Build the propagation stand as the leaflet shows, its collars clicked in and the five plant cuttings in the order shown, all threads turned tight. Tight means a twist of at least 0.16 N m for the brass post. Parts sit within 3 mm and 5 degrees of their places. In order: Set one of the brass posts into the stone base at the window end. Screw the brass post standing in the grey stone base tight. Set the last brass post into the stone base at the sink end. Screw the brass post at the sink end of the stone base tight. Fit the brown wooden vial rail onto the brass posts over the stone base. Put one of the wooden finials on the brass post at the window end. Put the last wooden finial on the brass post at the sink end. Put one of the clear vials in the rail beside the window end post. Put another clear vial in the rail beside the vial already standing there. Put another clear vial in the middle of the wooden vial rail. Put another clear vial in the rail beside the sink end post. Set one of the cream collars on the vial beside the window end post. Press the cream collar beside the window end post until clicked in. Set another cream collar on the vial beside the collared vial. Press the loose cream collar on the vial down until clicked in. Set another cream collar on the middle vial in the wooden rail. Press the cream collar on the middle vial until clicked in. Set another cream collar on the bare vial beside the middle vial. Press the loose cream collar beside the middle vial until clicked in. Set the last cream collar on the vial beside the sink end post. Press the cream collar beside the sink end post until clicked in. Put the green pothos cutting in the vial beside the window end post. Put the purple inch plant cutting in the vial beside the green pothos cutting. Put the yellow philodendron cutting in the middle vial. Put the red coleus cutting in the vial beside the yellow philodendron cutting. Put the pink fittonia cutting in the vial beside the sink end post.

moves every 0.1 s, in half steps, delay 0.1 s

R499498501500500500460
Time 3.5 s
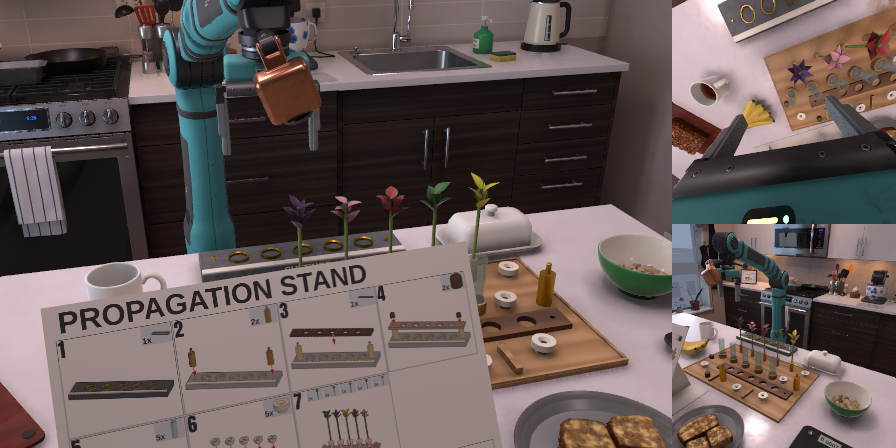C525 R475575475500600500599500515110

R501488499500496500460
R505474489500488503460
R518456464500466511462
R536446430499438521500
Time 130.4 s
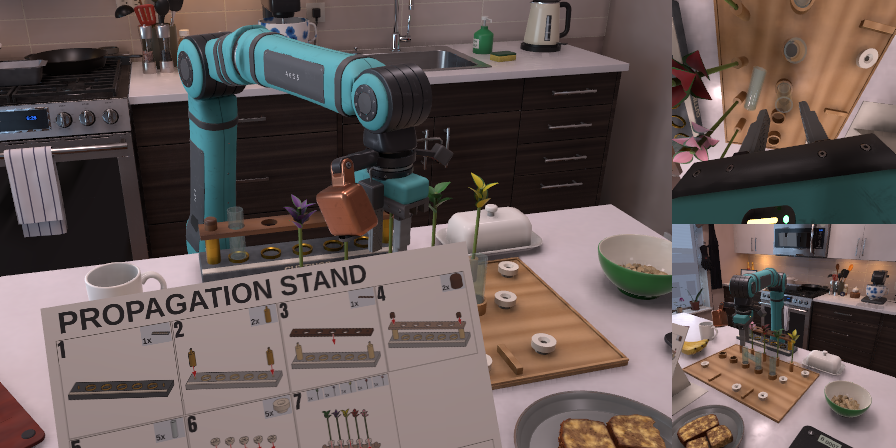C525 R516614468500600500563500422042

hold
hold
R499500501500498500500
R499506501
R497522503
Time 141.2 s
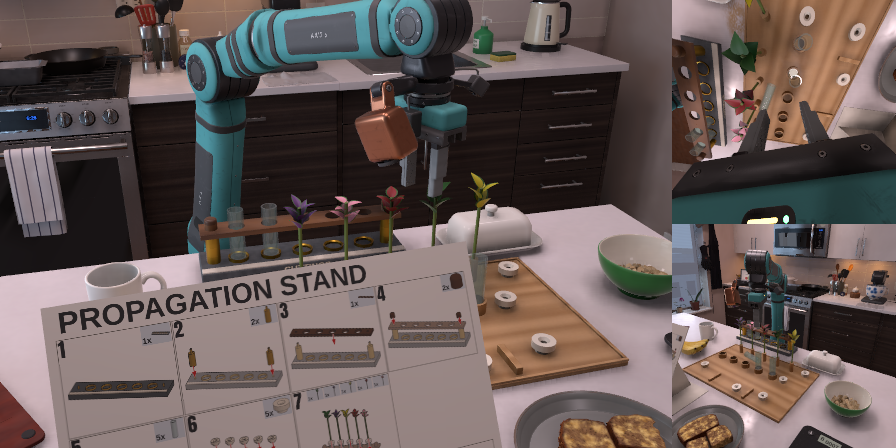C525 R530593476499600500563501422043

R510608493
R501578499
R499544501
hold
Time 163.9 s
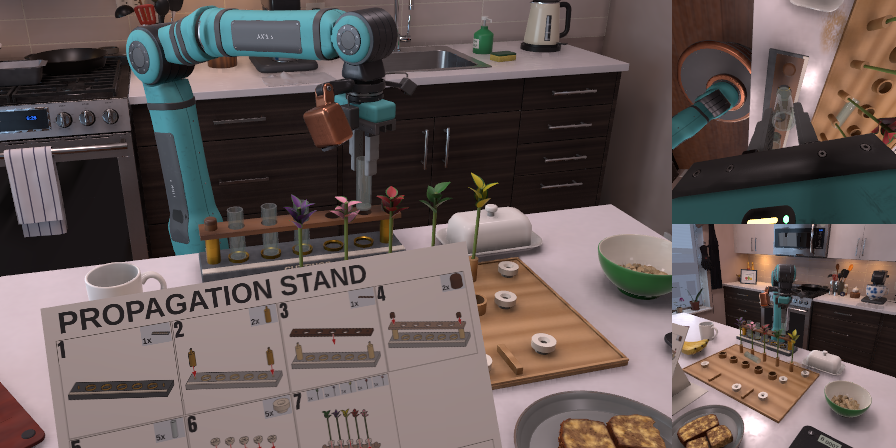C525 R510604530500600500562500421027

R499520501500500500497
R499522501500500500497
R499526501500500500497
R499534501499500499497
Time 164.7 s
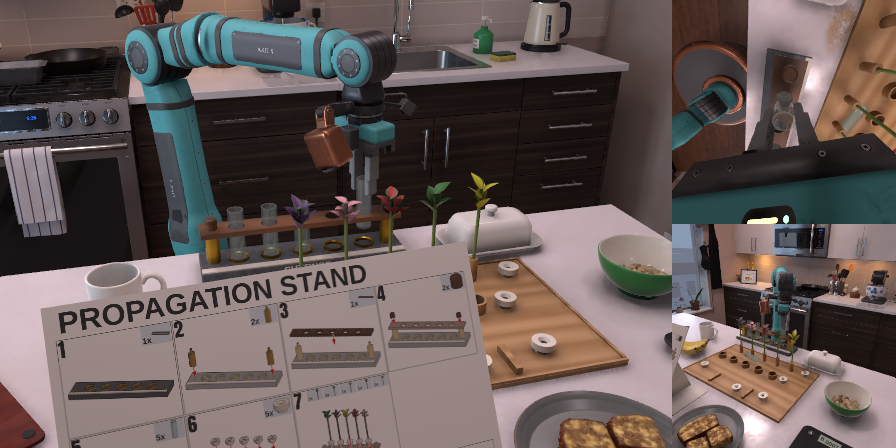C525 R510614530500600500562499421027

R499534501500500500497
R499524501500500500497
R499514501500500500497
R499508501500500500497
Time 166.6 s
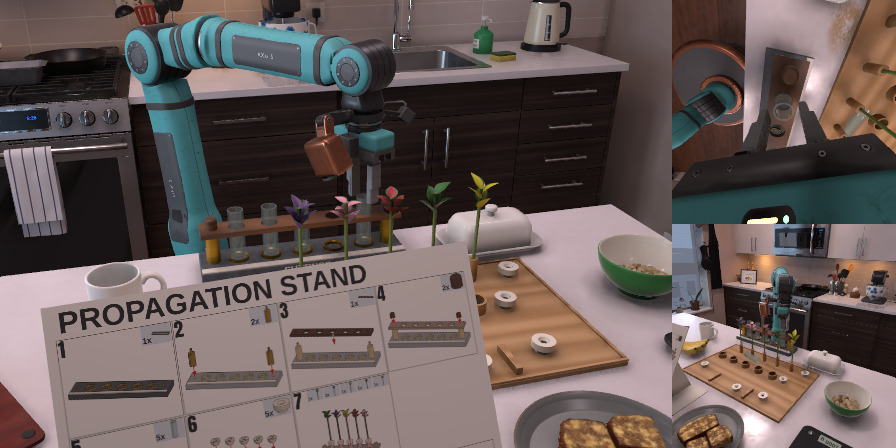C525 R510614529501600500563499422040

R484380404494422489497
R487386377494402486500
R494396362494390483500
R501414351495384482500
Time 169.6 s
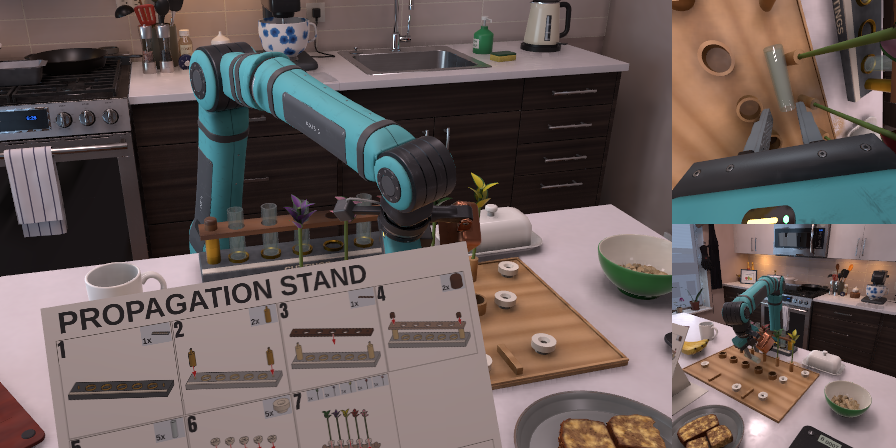C525 R517631479489591539494460592034

R493534519
R493532516
R493528516
R493522513
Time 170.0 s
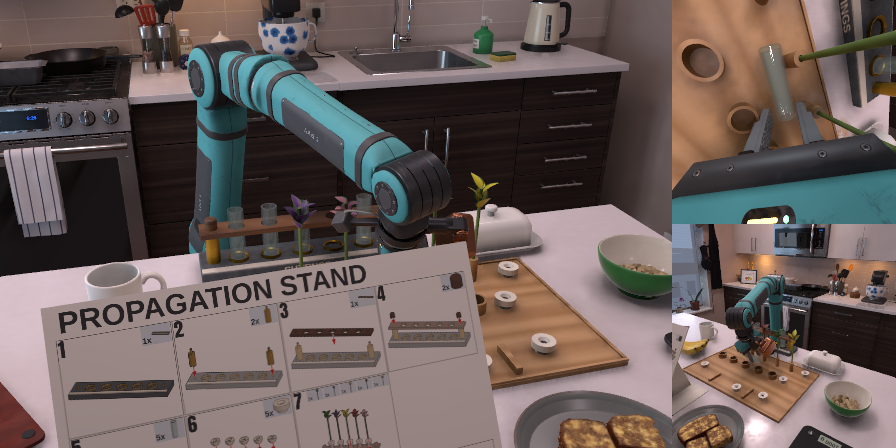C525 R517637481489591539494460591034

R496516510
hold
R499504504
R497500503500500500497
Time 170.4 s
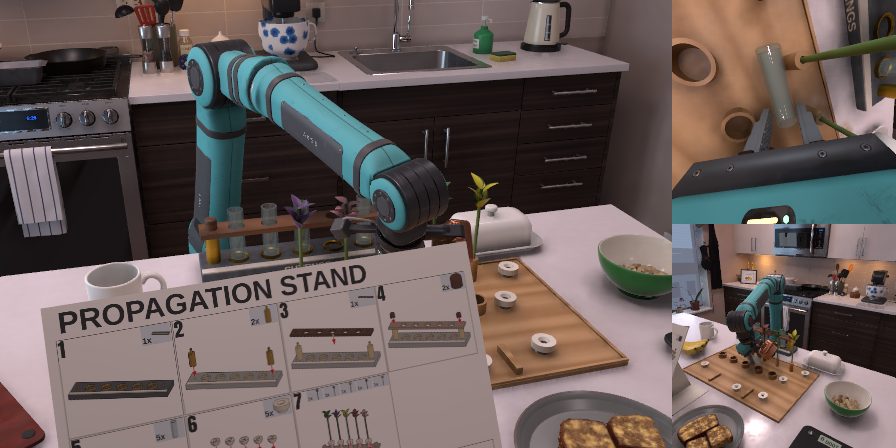C525 R516640483489591539494460592034

hold
R497498503500500500497
hold
R499498501500500500497
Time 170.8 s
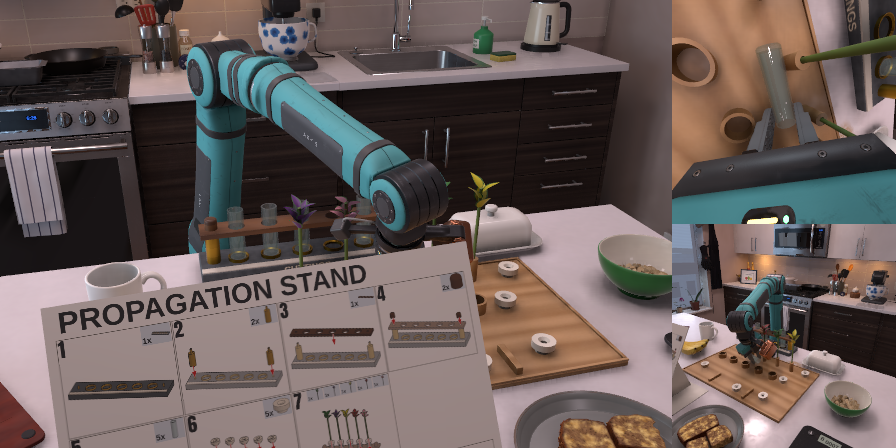C525 R516640483489591539494460592028

hold
R499498501500500500497
R499498501500500500497
R499498501500500500497
R499498501500500500497
R497498500500500500497
R496498502500500500497
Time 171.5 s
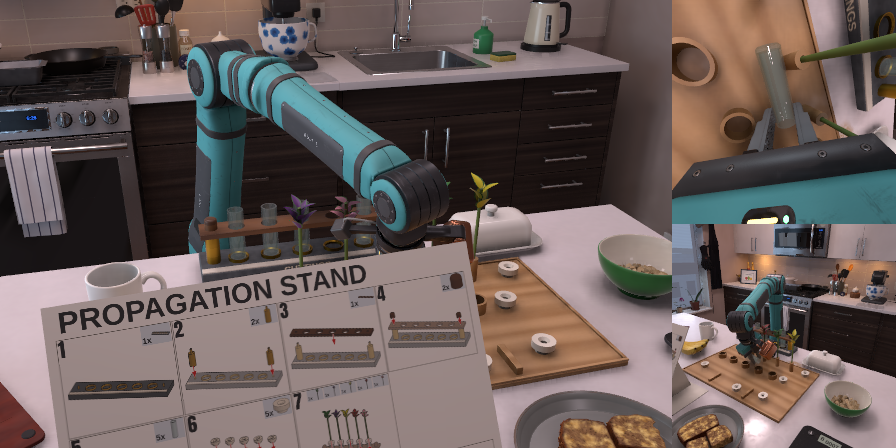C525 R516640483489591539494460591027

R496498502500500500497
R497498503500500500497
R499498501500500500497
R499498501500500500497
R499494501500500500497
R500486497
R500476492499500499497
R501462487499500499497
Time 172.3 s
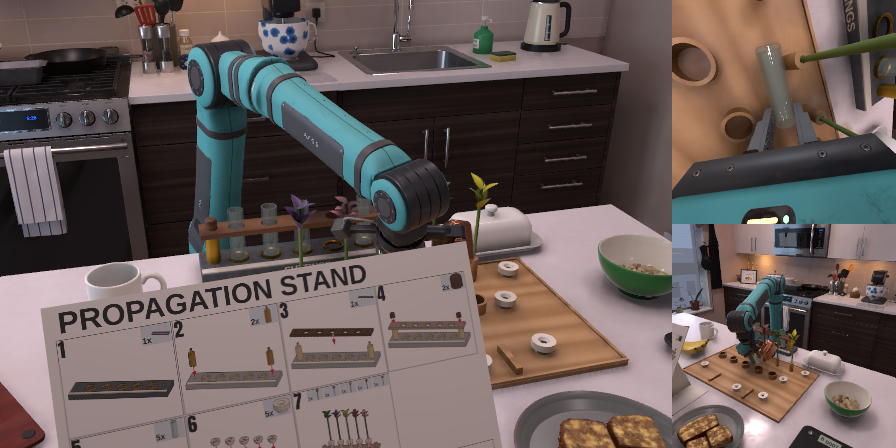C525 R516639483489591540494460591027

R502452483499500499497
R505440477500500500497
R505426472499500501497
R503410462494502500497
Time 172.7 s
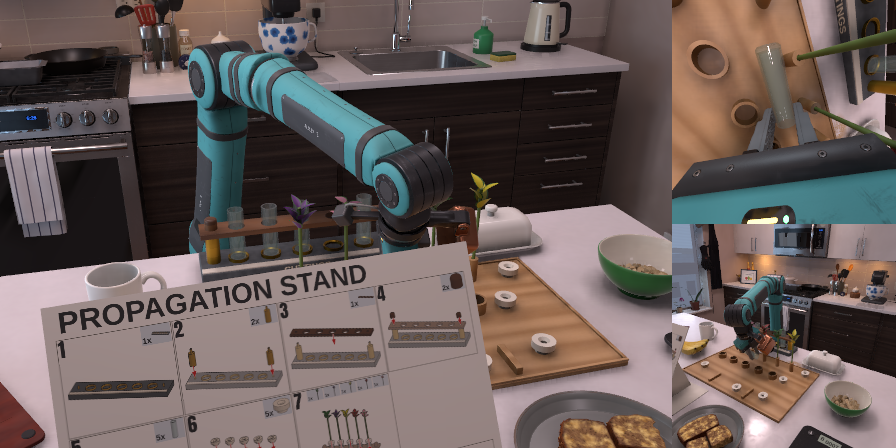C525 R517632479490591539494460592027

R499396458486502500497
R492378451472506501500
R486366454455510501500
R479358464438516499500
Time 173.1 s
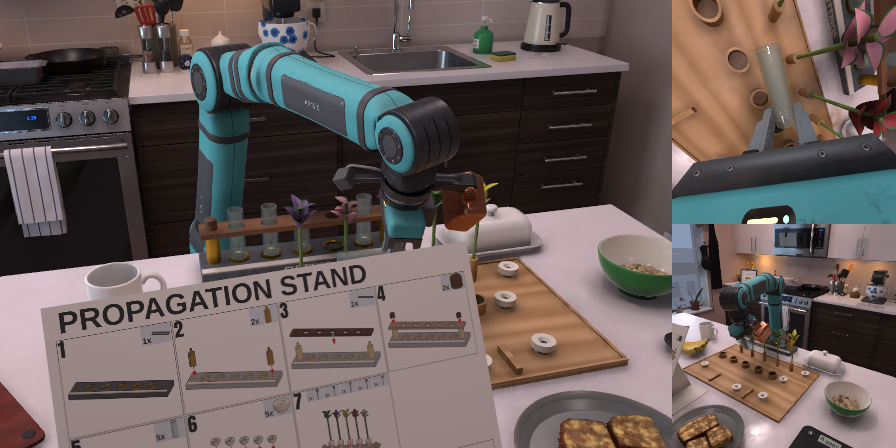C525 R517616472490595531496468595027

R478358479428520495500
R479362499422522486500
R484370520420524479500
R486382544422526472500
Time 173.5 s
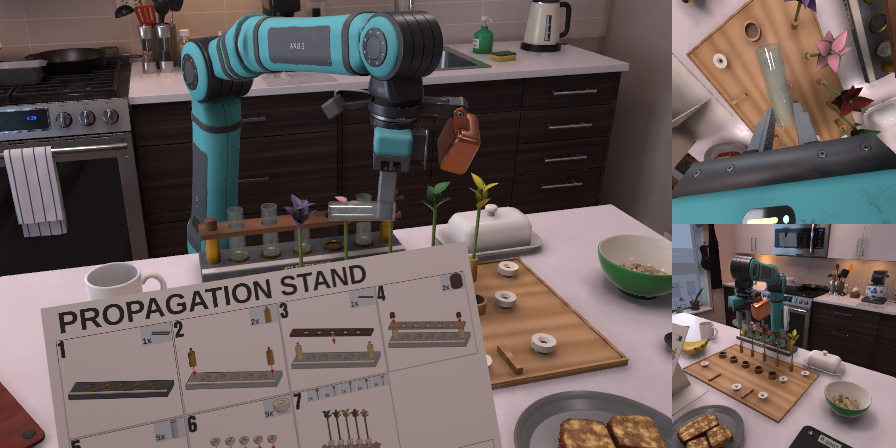C525 R514594469494600495506505600027

R489392564424528464500
R488410582430530458500
R487428595435532452500
R481454604441536446500
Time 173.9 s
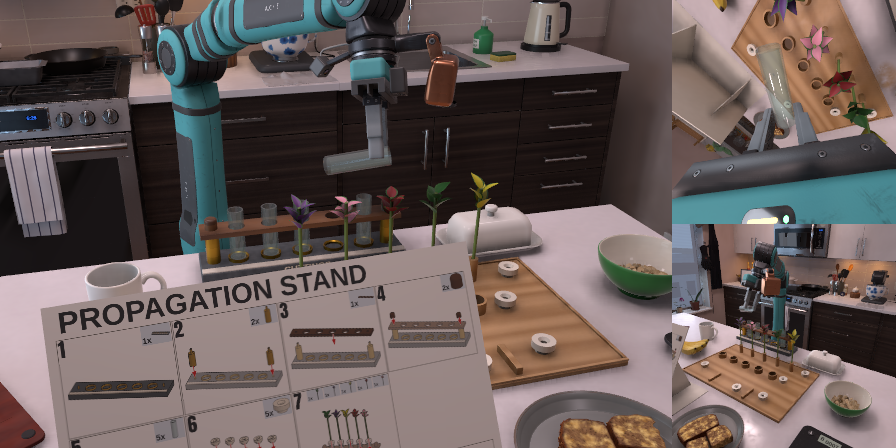C525 R513578478507589456526541587027

R474476605446538443500
R467500604450540439500
R463518597453540439500
R461534587456540439500
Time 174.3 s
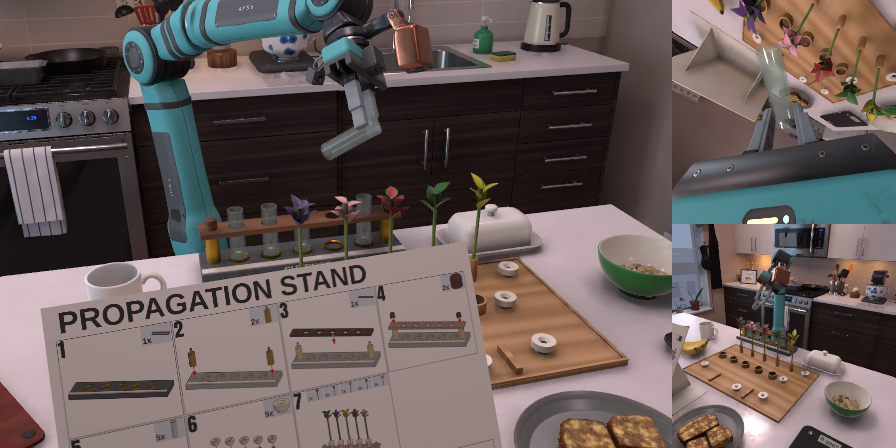C525 R509574494518568429558552563027

R464542579458536440500
R466546573458532440500
R471548574456528439500
R474552577456524436500
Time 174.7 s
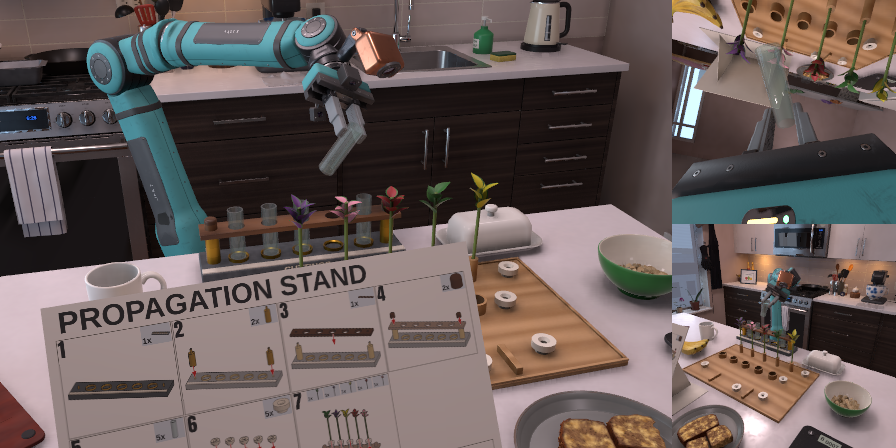C525 R503580506520541411583540537027

R477554583460518434500
R476556580467514439500
R476556571478510448500
R476554554488508461500
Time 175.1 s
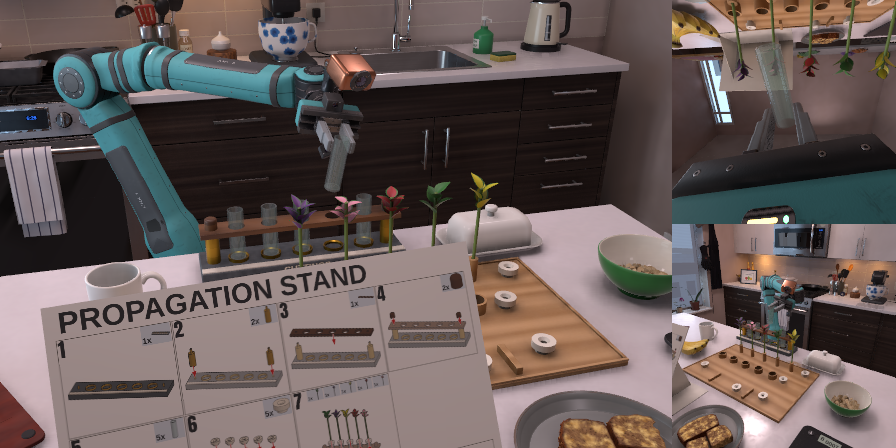C525 R499589519520514403596515522027

R478548540496506472500
R485540524
R492532514
R497522506
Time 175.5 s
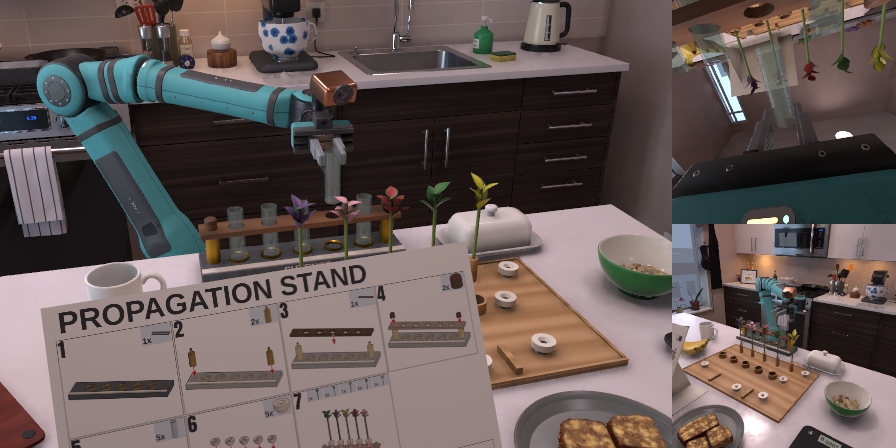C525 R496597525519508402598501519027

hold
hold
hold
hold
hold
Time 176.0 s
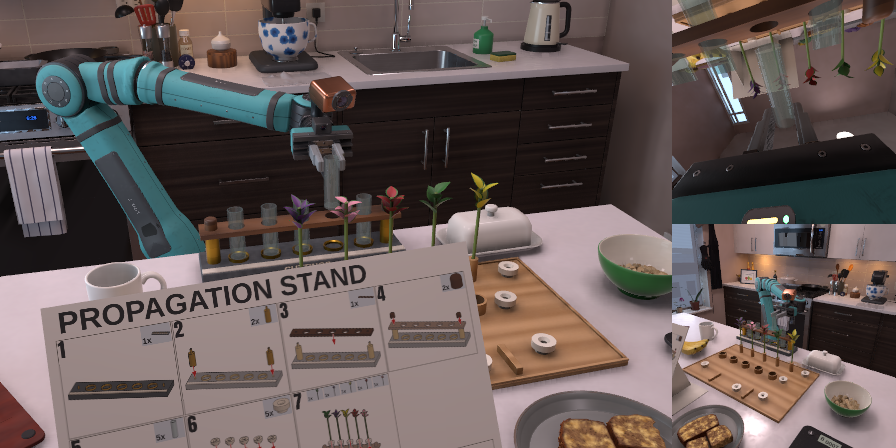C525 R496599526518508402598501519027

hold
R504500501
R506500503499500499500
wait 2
R501500501
hold
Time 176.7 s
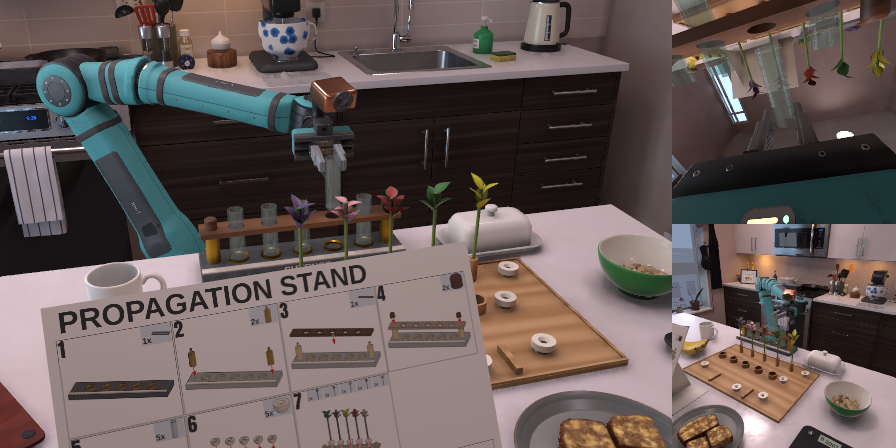C525 R496600526518508402598500519027

hold
R501504501
R499508501500502500500
R499512501
R500514503
R501516501
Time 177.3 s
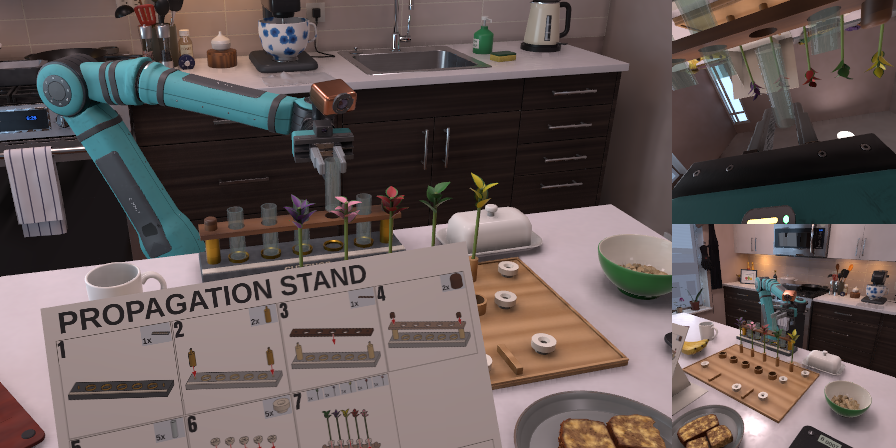C525 R496601526518508402598500518027

R501518501
R501520501
R501522501
R501520501
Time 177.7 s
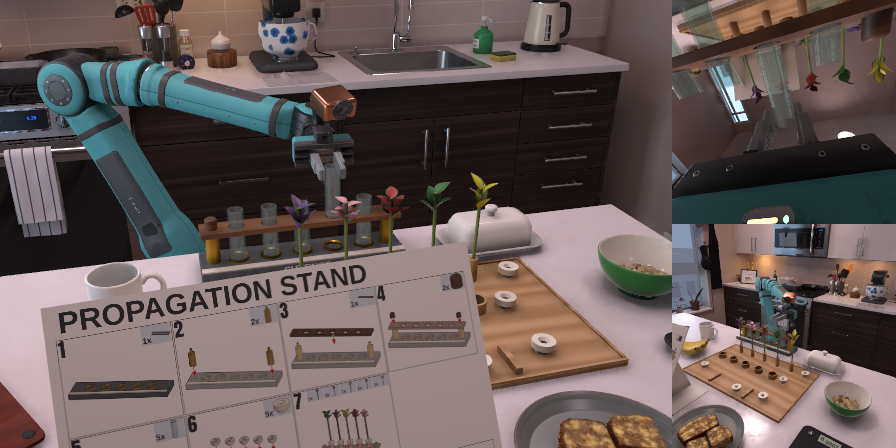C525 R496604526518508402598500518027

R501520501
R501524501
R501532501
R501538501
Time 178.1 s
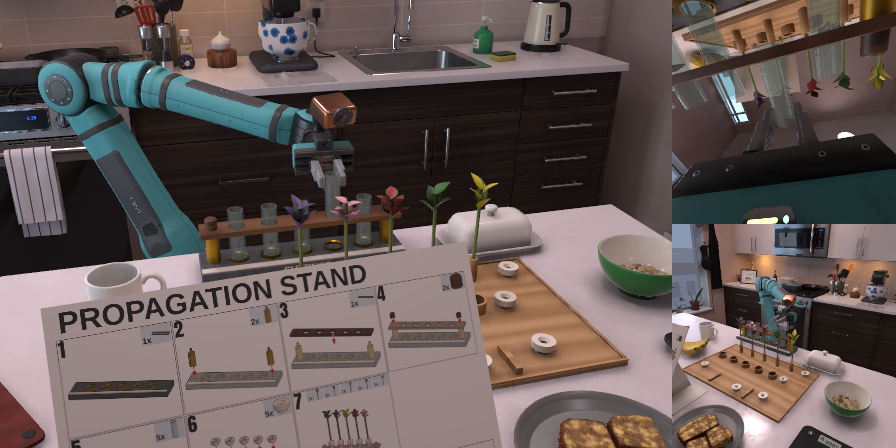C525 R496607525518508402598500518027

R500542503
R500542503
R502540504501500501500
R501534501
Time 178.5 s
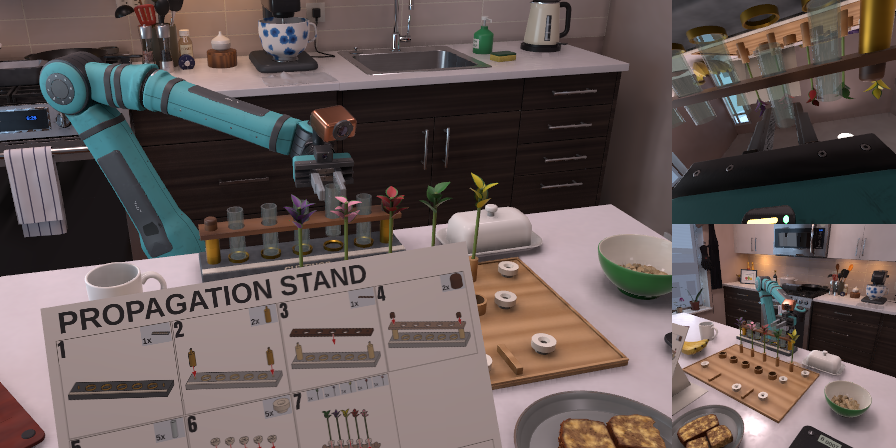C525 R496614526518508402598500518027

R501524501
R501518501
R501512501
R501508501
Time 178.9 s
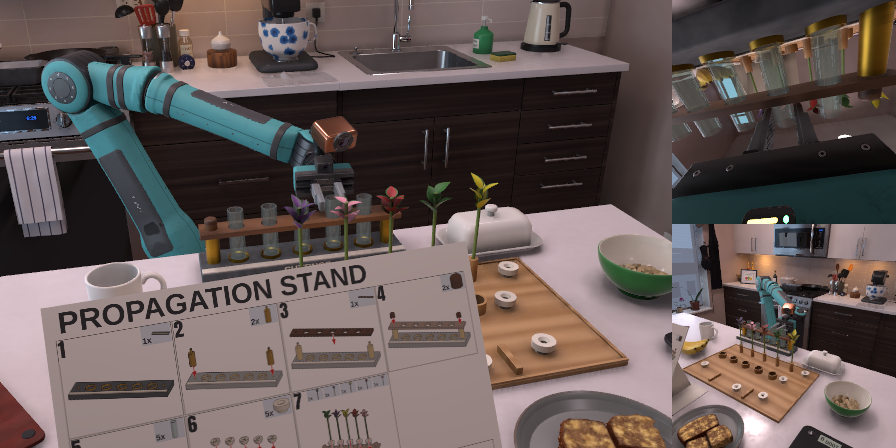C525 R496619526518508402598500518027

R501502501500500500497
hold
hold
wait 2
R500502503500500500513
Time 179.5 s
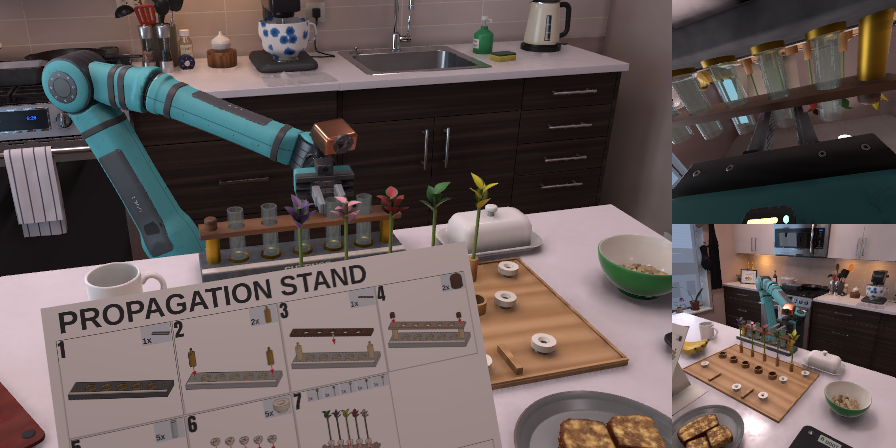C525 R496619526518508402598500518027

hold
hold
hold
R501494501
R501484501
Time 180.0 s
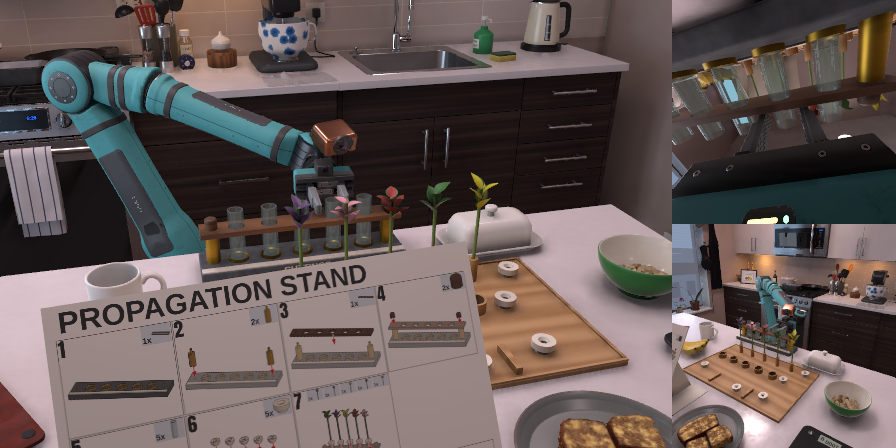C525 R496620526518508402598500518040

R501460499
R503428497503500500500
R508398486507500501506
R519380468514500502500
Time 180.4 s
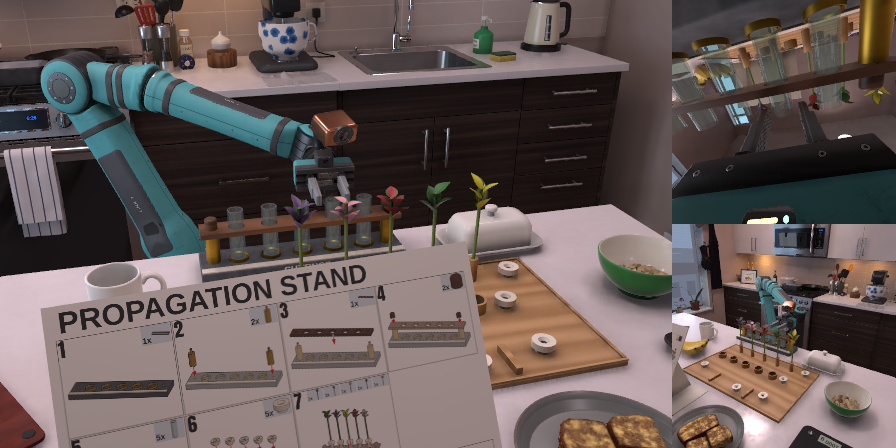C525 R496613525518509402598500518040

R535376443526502505500
R552378414540504508500
R562386394550504509500
R572398381555504509500
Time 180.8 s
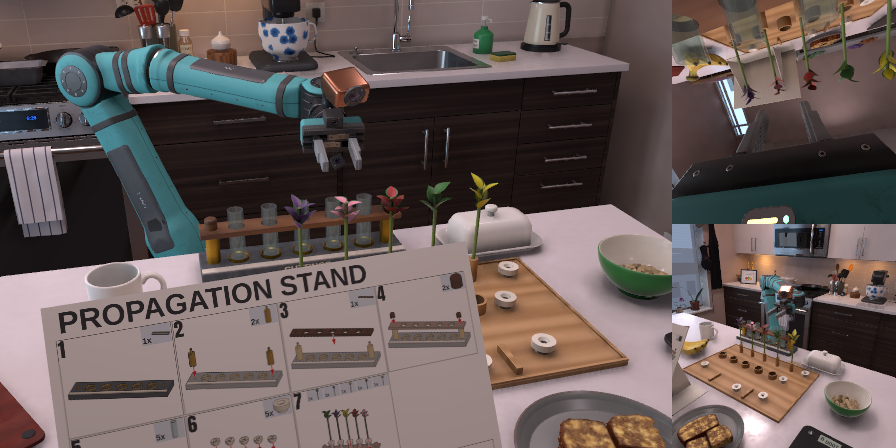C525 R501594515516525404599500516046

R573424377558504508500
R575458375558504508500
R575490375560506507500
R575510375560506507500
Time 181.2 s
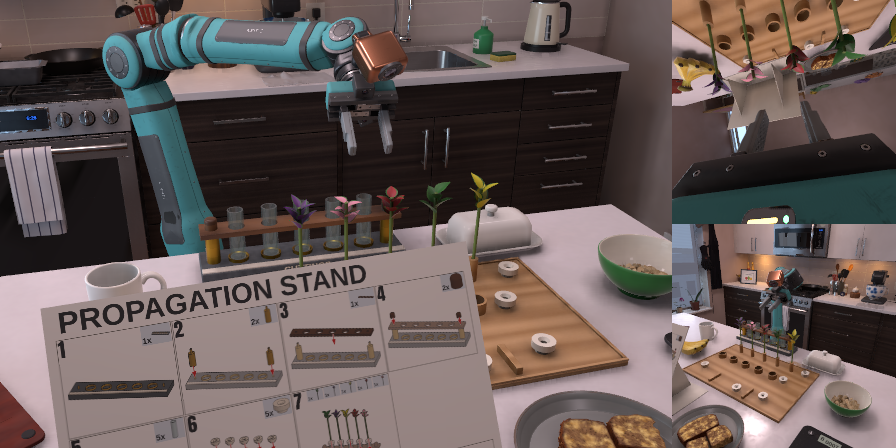C525 R513583496511555417599500514046

R573520377560506507500
R572522378560504507500
R571532379560504507500
R569546381560504507500
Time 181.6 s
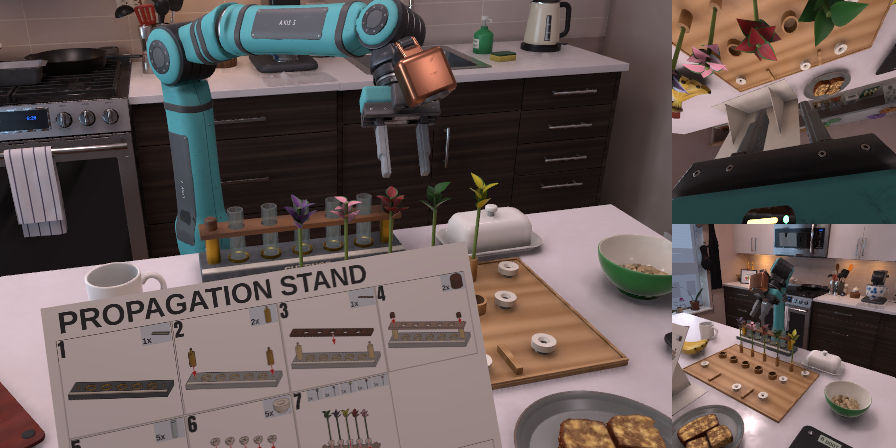C525 R525586476506580440599500511046

R569574381558506506500
R571606382558506506500
R569632384560506504500
R568648388557504504500
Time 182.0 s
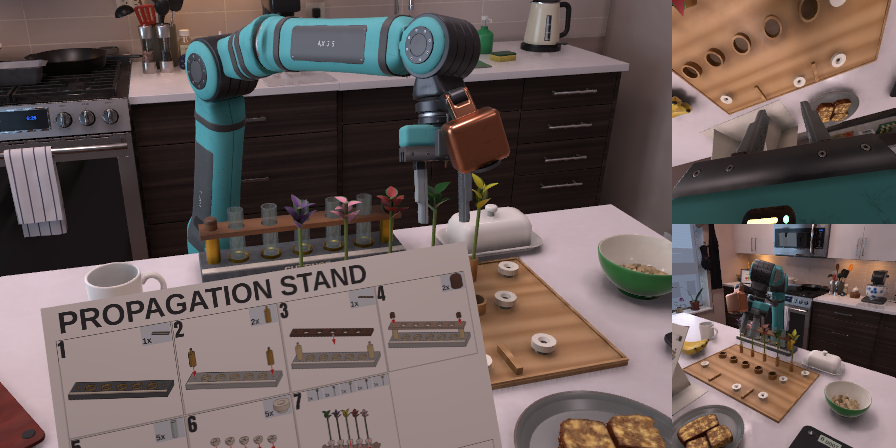C525 R536599456502595469600500508046

R557650402550504503500
R545642424540504502500
R530616451527502501500
R514582474
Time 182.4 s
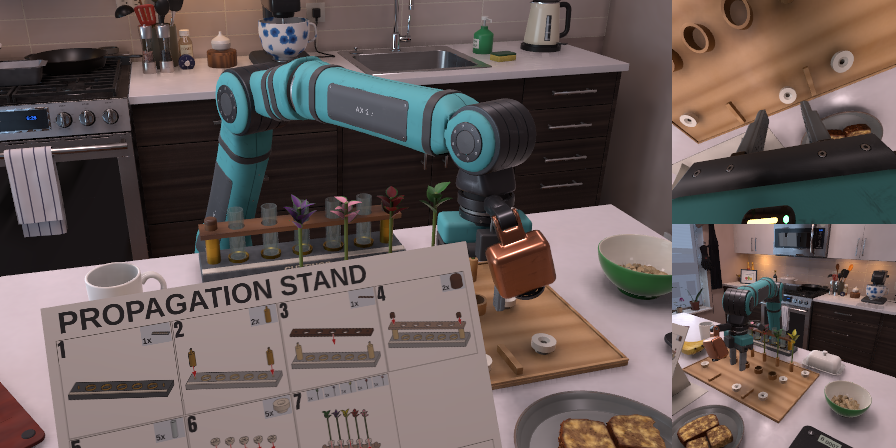C525 R545623441500600496600500505046

R504546490506500500500
hold
R499506501
hold
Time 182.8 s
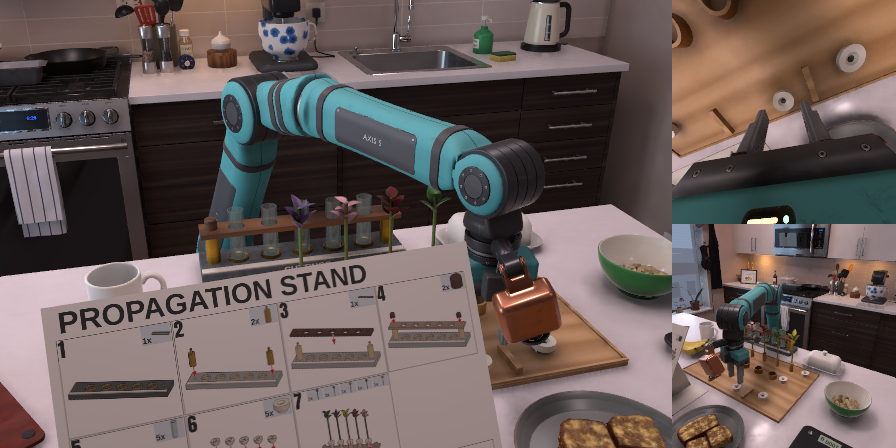C525 R547631438500600500600500505046

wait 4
R496496502
R496494502
hold
hold
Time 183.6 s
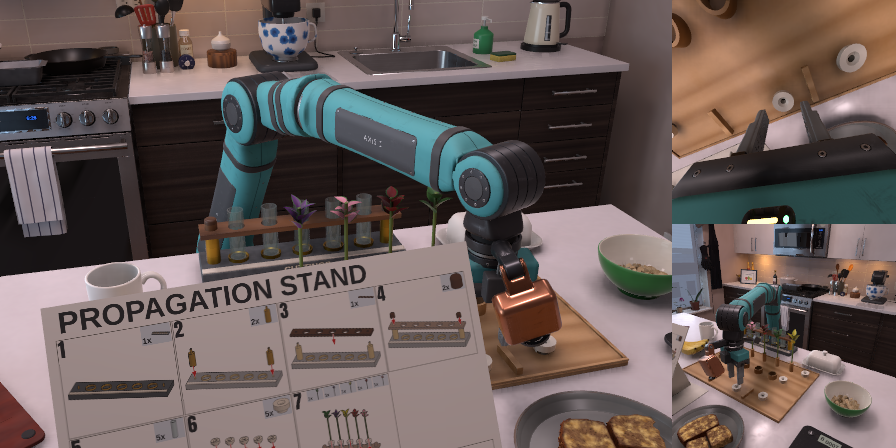C525 R547631438500600500600500505046

hold
hold
R496500502
R497506503
R496520504
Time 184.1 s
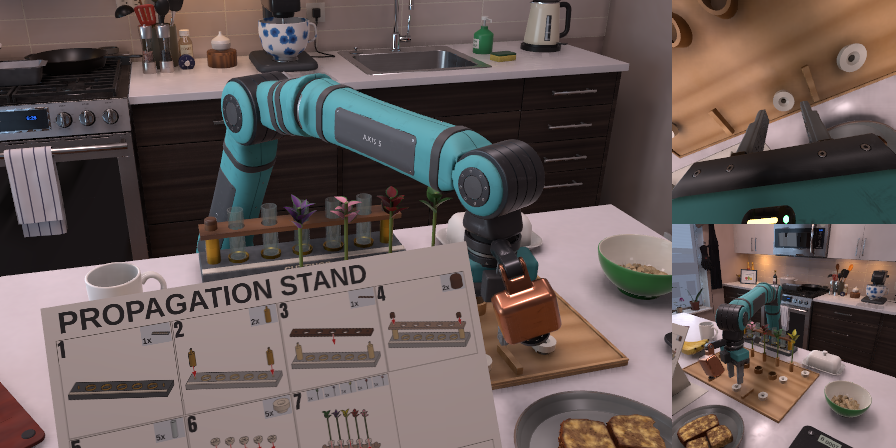C525 R546631438500600500600500505046

R497534503
R497546503
R499548501
R497538503
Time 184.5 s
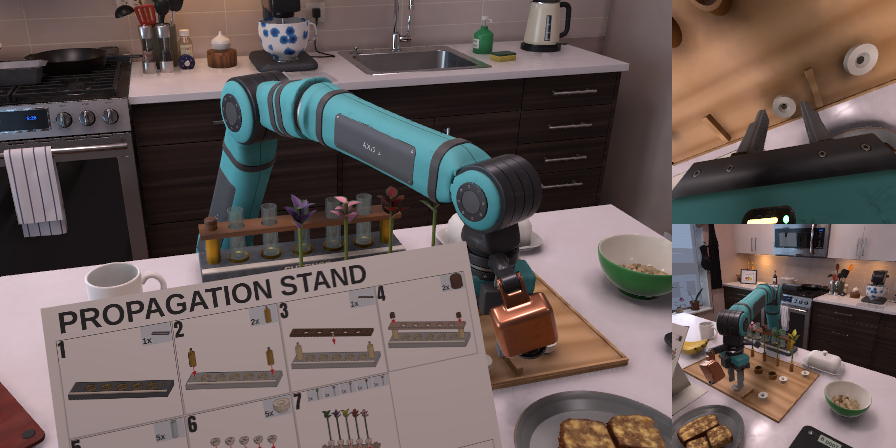C525 R546637439500600500600500505046

R497524503
hold
R499502501500500500494
hold
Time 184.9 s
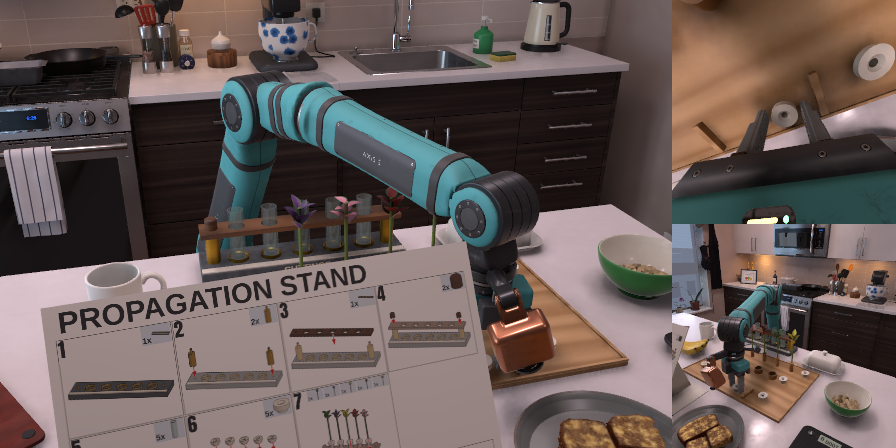C525 R546641439500600500600500505042

R499498501500500500494
hold
R497496500500500500494
R497496500
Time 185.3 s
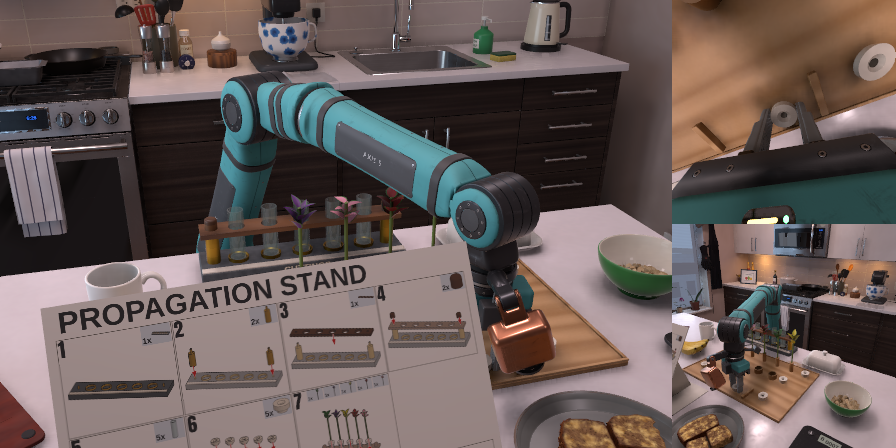C525 R546642439500600500600500505034

R497496500500500500494
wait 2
R497486503
R496468504
R483430515501502499500
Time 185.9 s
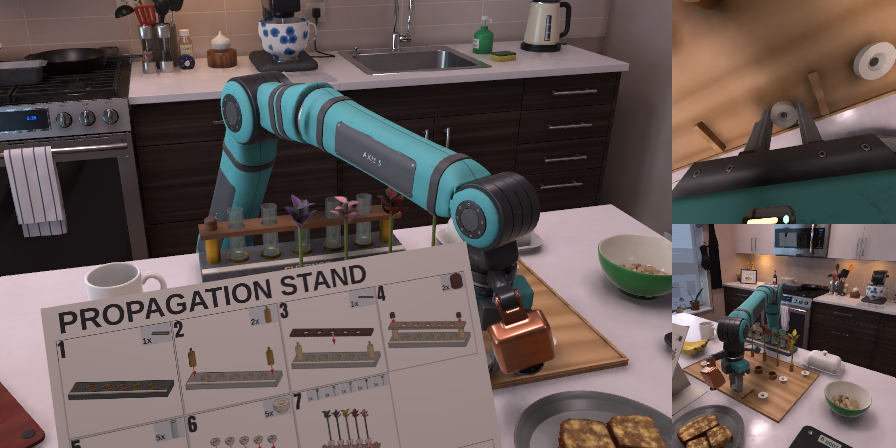C525 R546641439499600500600501505033

R463394531501504499500
R428362558500508500500
R395344585500510500500
R370338605500512500500
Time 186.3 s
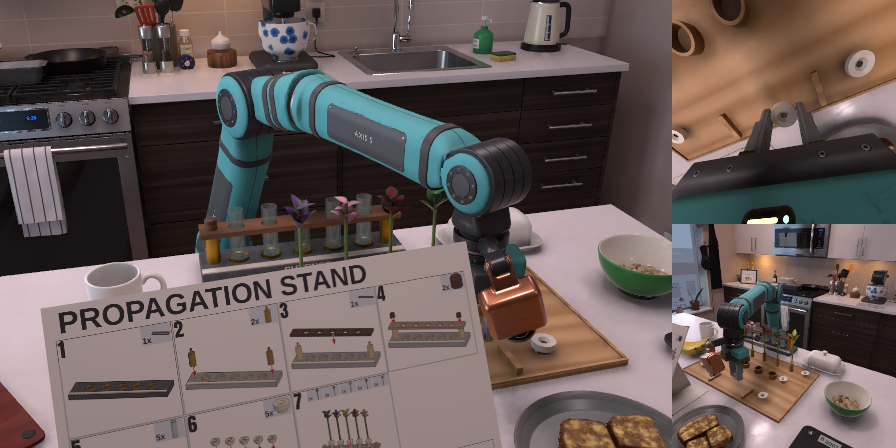C525 R542628442500600501600500503033

R357336615500514500500
R352340621500514500500
R350344622501514501500
R349368624501514501500
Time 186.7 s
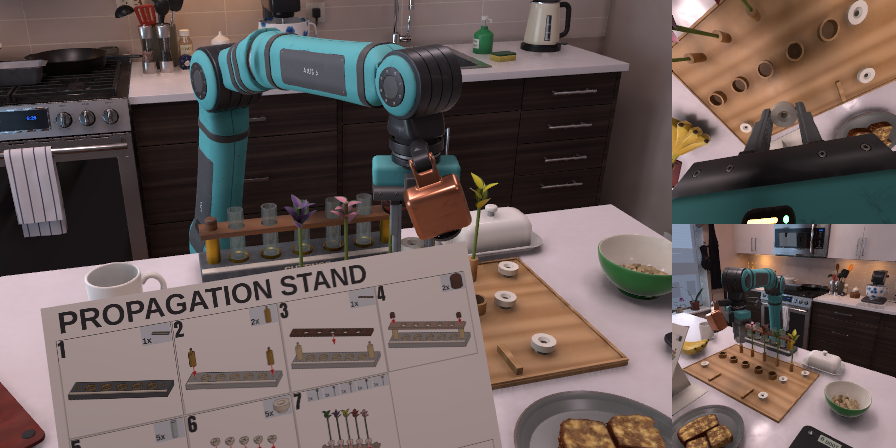C525 R521603459501600500600499496033

R349398624501514501500
R349436624501514501500
R347464625501514501500
R349486624501514501500
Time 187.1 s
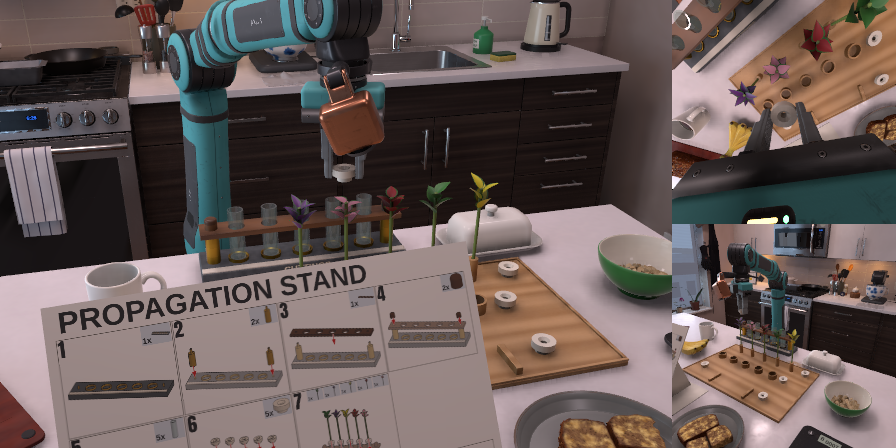C525 R498584479501600500599499489033

R349506624500514503500
R349540624500514503500
R353576620499514501500
R370608608500512500500
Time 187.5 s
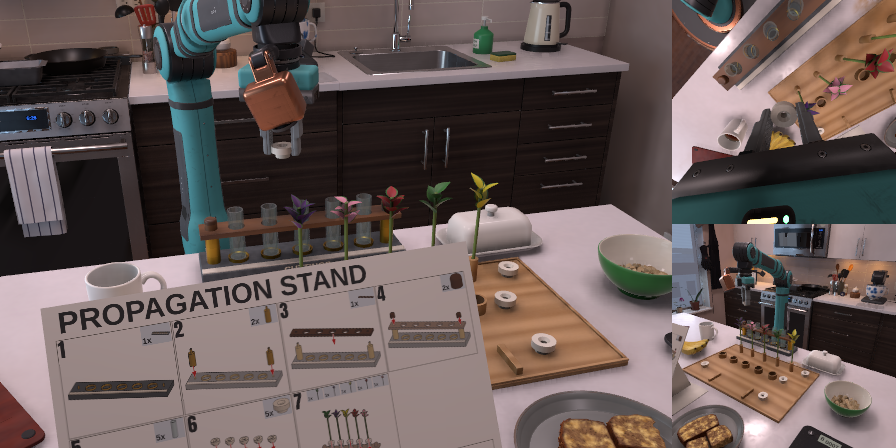C525 R474584499500600500598500481033

R390620589500510500500
R426604560
R458574535500504503500
R482540516
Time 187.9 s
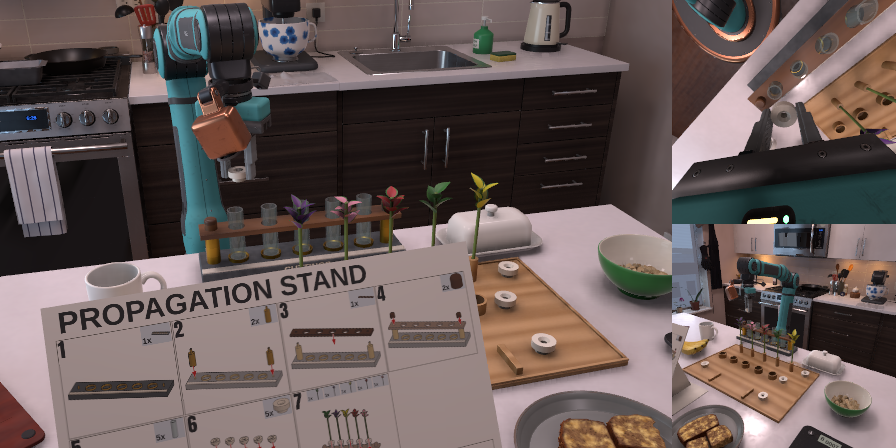C525 R456601514501600501597499475033

hold
hold
hold
hold
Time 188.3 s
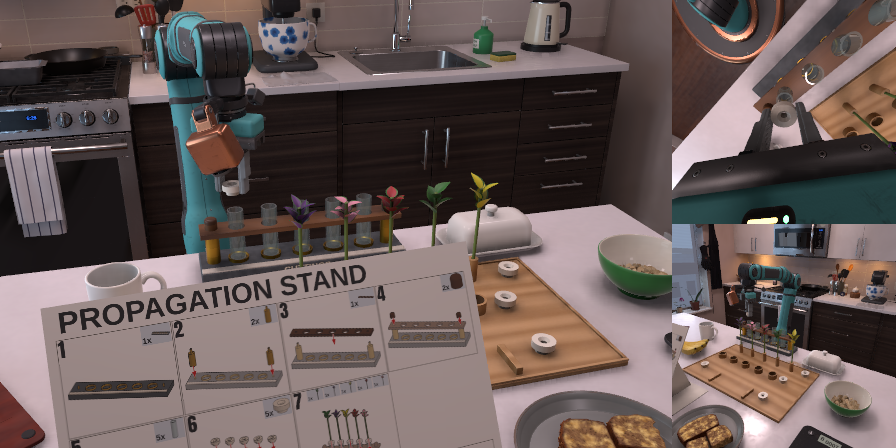C525 R453607516500600500597500474033

hold
hold
R501498501
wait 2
R502504504508500497500
R502512504517500494500
R503520503527500492500
R501526501532500492500
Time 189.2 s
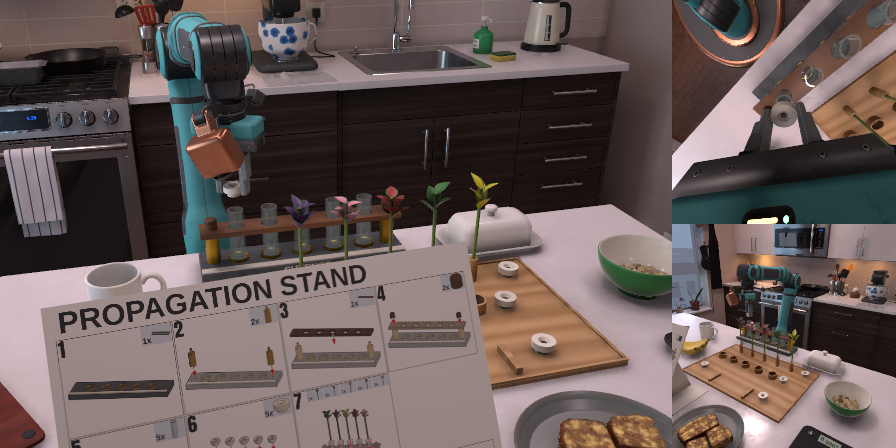C525 R454608516502600505597500474033

R500526503532500492500
R500526503530500492500
R499522504
R500518503
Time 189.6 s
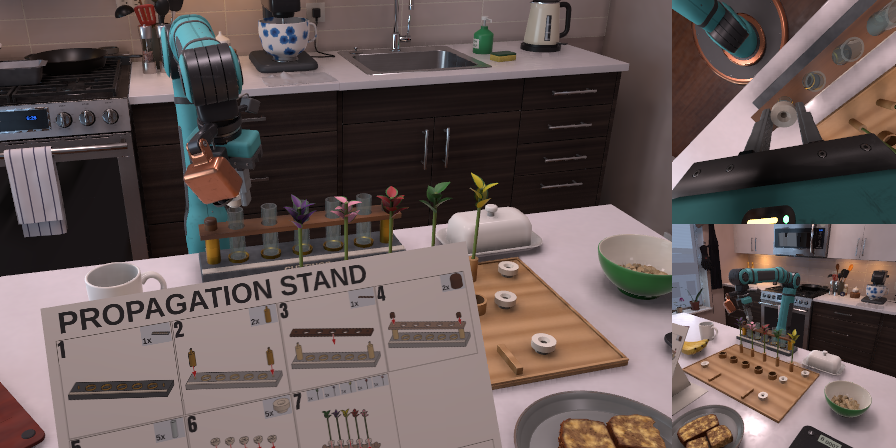C525 R454612516506597522597500474033

R500512500503500500500
R498506496
R497502494496500502500
R497502494492500503500
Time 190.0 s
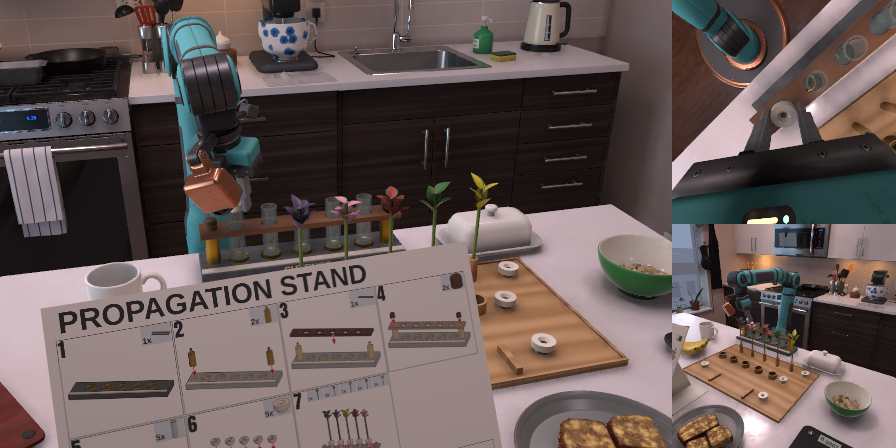C525 R454614515507597525597500474033

R497502497480500506500
R499502499470500508500
R499504501463500509500
R500502506462500508500
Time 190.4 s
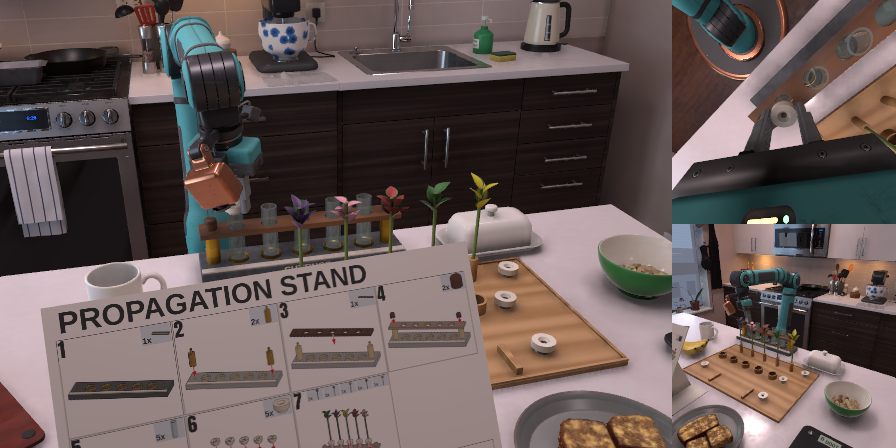C525 R454615515504599515597500474033

R502502507472500506500
R502504507
hold
hold
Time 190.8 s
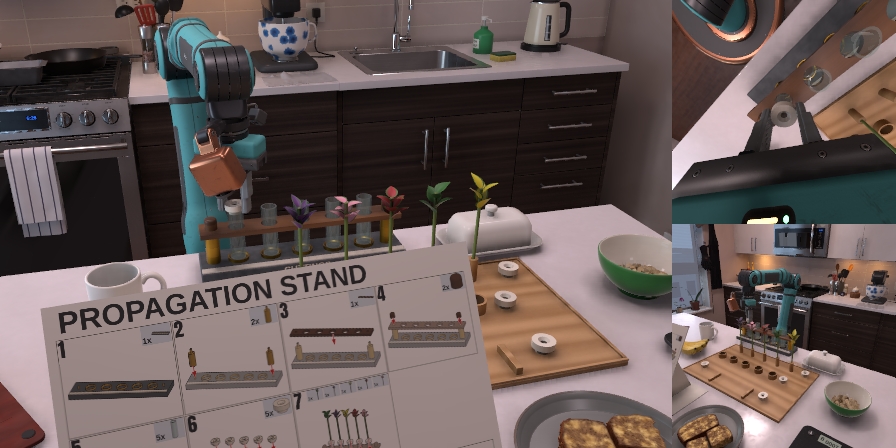C525 R454616515500600500597500474033

hold
hold
R499498504500500500510
hold
hold
